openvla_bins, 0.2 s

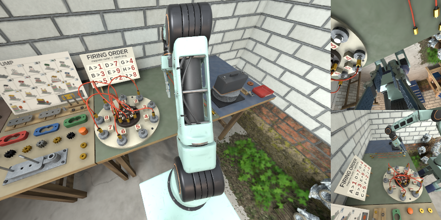R 38 -88 631, 7 97 21, 99 -9 8, 24. Base. Camera 588, 0 -65 -76

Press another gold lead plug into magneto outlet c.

165 138 151 112 121 114 44 128 128 128
